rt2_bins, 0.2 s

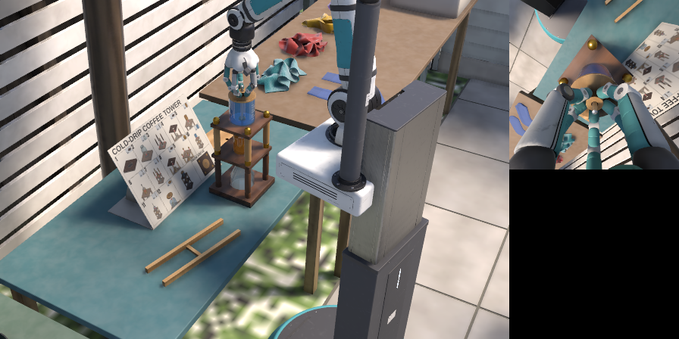R 480 -3 394, 0 0 -100, 100 -6 0, 24, tips 0 -19 147, 20 -7 147, 12 17 147, -12 16 147, -19 -6 146. Base. Camera -765 1376 1438, 53 -61 -59, -76 -66 0

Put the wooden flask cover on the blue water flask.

0 128 128 128 128 128 128 213 128 126 128 130 127 128 129 130 128 127 129 128 127 127 128 128 128 128
